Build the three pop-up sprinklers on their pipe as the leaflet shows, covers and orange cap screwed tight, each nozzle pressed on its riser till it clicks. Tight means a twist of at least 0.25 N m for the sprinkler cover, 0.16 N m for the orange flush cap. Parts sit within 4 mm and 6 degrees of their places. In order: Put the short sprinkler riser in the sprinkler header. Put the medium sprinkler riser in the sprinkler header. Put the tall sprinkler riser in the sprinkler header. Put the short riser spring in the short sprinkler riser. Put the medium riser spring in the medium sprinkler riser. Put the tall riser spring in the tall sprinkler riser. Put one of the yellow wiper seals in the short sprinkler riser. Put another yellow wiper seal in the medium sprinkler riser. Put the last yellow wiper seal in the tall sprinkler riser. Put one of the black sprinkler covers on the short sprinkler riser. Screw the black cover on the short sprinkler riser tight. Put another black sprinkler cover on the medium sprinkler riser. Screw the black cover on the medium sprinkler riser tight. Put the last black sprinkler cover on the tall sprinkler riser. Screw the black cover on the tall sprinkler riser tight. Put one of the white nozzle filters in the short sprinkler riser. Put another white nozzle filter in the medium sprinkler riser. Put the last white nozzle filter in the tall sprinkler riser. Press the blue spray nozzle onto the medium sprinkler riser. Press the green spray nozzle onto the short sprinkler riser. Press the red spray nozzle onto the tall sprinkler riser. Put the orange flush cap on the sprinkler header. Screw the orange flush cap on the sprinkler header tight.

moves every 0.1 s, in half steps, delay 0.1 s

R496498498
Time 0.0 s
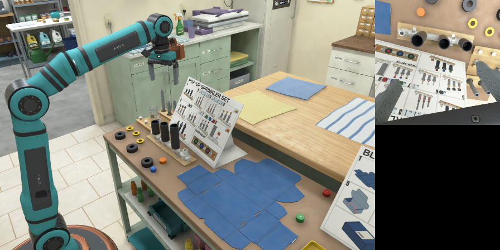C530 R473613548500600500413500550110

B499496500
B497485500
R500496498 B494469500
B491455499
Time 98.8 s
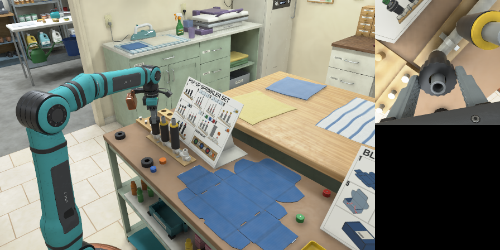C530 R455669568500600500491500400053

R498504500500632500500
R498504500500630500500
R498504500500630500500
R498504500500630500500
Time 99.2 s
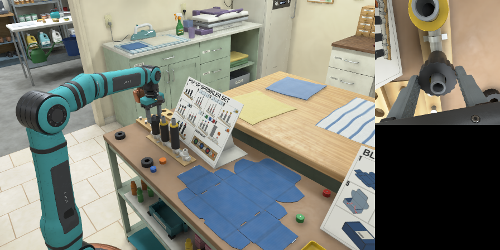C530 R455669568500600500422500438053

R500504500500632500500
R500504500500632500500
R500504500500632500500
R500504500500630500500
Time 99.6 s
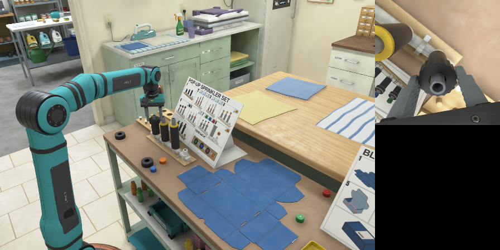C530 R455669568500600500401500514053

R500504500500630500500
R500504500500630500500
R500504500500632500500
R500504500500632500500
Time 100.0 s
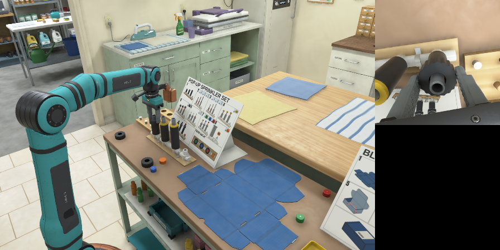C530 R455669568500600500441500581053

R500504500500632500500
R500504500500630500500
R500504500500630500500
R500504500500630500500
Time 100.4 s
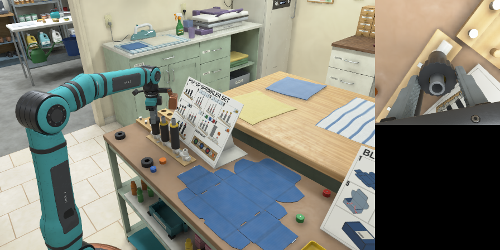C530 R455670568500600500517500599053

R500504498500632500500
R500504498500632500500
R500504498500624500500
R500504498500586500500
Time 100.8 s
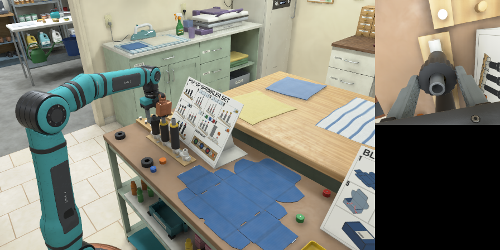C530 R455670568500600500583500556053

hold
R500504498500512500500
hold
hold
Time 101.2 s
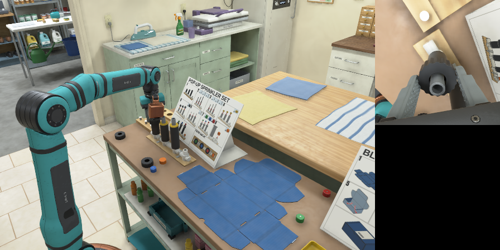C530 R455670568500600500595500531053

R500498498
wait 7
R500498498500500500510
R500498498500500500509
hold
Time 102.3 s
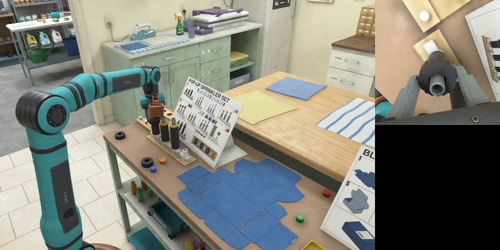C530 R455670568500600500595500531062

hold
hold
R498498498500474500500
R500502498500432500500
R500502498500394500500
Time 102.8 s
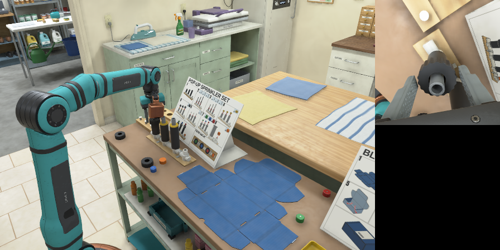C530 R455670568500600500594500534062

R500502498500378500500
R498498498500374500500
R498496498500374500500
R500496498500376500500
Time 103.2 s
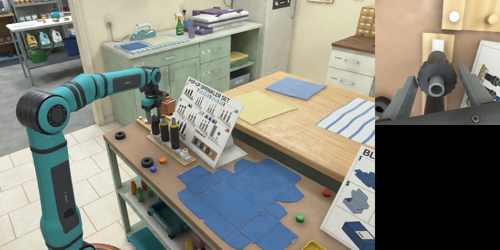C530 R455670568500600500551500586062

R500496498502376500500
R500498498502376500500
R498498498502374500500
R498498498500374500500
